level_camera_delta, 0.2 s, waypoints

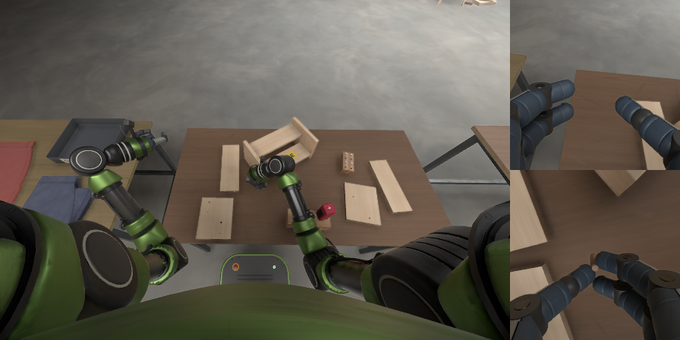R 6 775 365, -8 99 8, 99 10 -14, 0, tips 0 -8 146, 12 9 147, -12 5 145. L -368 530 453, 0 51 86, 100 0 0, 35, tips 0 27 146, 12 -26 147, -12 -26 147. Base. Head 0 60. Camera 909, 0 87 50, 100 0 0

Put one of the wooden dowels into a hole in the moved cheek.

R429519486500486503500t500503499i500495498m500501500 L500500500t500500500i500500500m500500500 B500500500 E499500
